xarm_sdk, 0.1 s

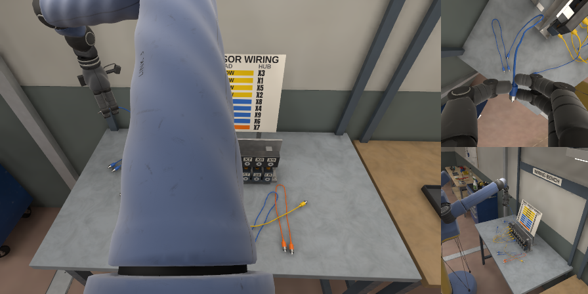R 887 132 331, 2 2 -100, -83 -56 -3, 5, tips 0 -16 158, 15 9 161, -15 13 160. Base. Camera 157 -264 853, 72 -1 -70, -2 -100 0
arm.set_servo_cartesian([887.2, 132.3, 331.3, -178.3, 0.4, -56.0])
arm.set_gripper_position(25)
arm.move_thumb(0.0, -15.9, 158.1)
arm.move_index(15.2, 8.7, 160.6)
arm.move_middle(-15.2, 13.5, 160.4)
base.move(0.0, 0.0, 0.0)

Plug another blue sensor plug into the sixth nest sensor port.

arm.set_servo_cartesian([886.3, 141.6, 399.4, -177.0, 0.7, -56.0])
arm.set_gripper_position(0)
arm.move_thumb(0.0, -1.9, 150.4)
arm.move_index(15.2, -4.1, 153.4)
arm.move_middle(-15.2, 0.7, 153.1)
